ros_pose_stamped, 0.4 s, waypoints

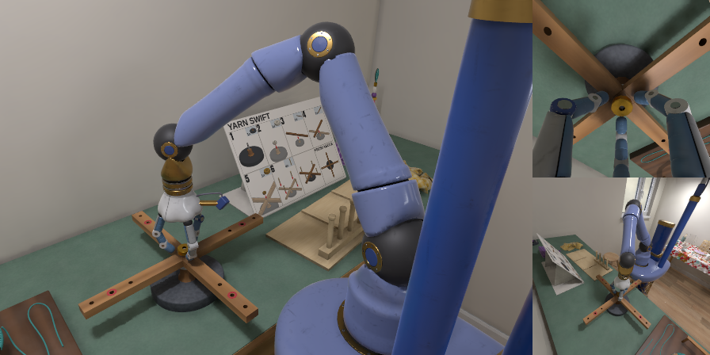R 468 162 930, 1 1 -100, -37 93 0, 42, tips 0 -29 146, 25 15 146, -25 15 146. Base. Camera -169 472 1471, 67 -58 -47, -65 -76 1
pose: {position: {x: 0.4683, y: 0.1618, z: 0.9297}, orientation: {x: -0.186, y: 0.982, z: 0.002, w: 0.005}}
gripper: {position: 0.0424}
thumb: {thumb_x: 0.0000, thumb_y: -0.0291, thumb_z: 0.1462}
index: {index_x: 0.0253, index_y: 0.0147, index_z: 0.1460}
middle: {middle_x: -0.0251, middle_y: 0.0148, middle_z: 0.1463}
base: {forward: 0.0000, left: 0.0000, turn_left: 0.000}

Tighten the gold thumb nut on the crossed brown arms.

pose: {position: {x: 0.4690, y: 0.1627, z: 0.9272}, orientation: {x: -0.590, y: 0.807, z: 0.004, w: 0.006}}
gripper: {position: 0.0426}
thumb: {thumb_x: 0.0000, thumb_y: -0.0286, thumb_z: 0.1464}
index: {index_x: 0.0254, index_y: 0.0148, index_z: 0.1460}
middle: {middle_x: -0.0254, middle_y: 0.0141, middle_z: 0.1462}
